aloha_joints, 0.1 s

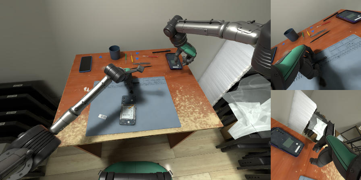R joints 104 18 -117 53 78 -92 124, 643 -255 855, 0 0 -100, 2 -100 0, 26, tips 15 15 125, 21 57 126, 4 57 125, -9 33 67, -19 34 62. L joints 38 17 -42 93 15 -67 52, 574 22 762, 2 -26 -96, -100 -5 -1, 12, tips 17 -26 107, 18 -63 108, 6 -44 67, -10 -40 59, -22 -41 52. Torso joints 217. Base. Head 0 44. Camera 148 0 1258, 60 0 -80, 0 -100 0
[0.670, 0.305, -0.737, 1.621, 0.256, -1.175, 0.908, 0.13, 0.017, -0.026, 0.107, 0.018, -0.063, 0.108, 0.006, -0.044, 0.067, -0.010, -0.040, 0.059, -0.022, -0.041, 0.052, 1.807, 0.323, -2.050, 0.933, 1.364, -1.604, 2.164, 0.28, 0.015, 0.015, 0.125, 0.021, 0.057, 0.126, 0.004, 0.057, 0.125, -0.009, 0.033, 0.067, -0.019, 0.034, 0.062, 0.217, 0.000, 0.000, 0.000, 0.003, 0.766]

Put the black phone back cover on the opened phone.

[0.680, 0.305, -0.730, 1.640, 0.264, -1.203, 0.906, 0.12, 0.017, -0.028, 0.107, 0.018, -0.064, 0.107, 0.006, -0.044, 0.073, -0.010, -0.040, 0.062, -0.021, -0.040, 0.058, 1.807, 0.323, -2.050, 0.933, 1.364, -1.604, 2.164, 0.28, 0.015, 0.016, 0.125, 0.021, 0.057, 0.126, 0.004, 0.057, 0.125, -0.009, 0.033, 0.067, -0.018, 0.034, 0.063, 0.217, 0.000, 0.000, 0.000, 0.004, 0.766]
